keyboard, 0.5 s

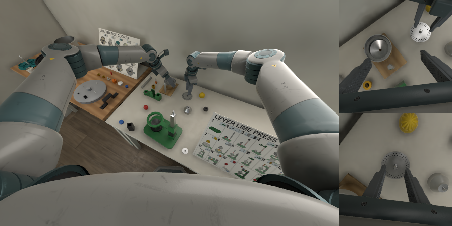R 144 644 602, 1 100 0, 15 0 -99, 45. L -10 563 631, 38 89 24, 56 -1 -83, 122. Base. Camera 706, 0 85 53, 100 0 0

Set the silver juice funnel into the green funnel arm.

L> a1 f26 w43 q9
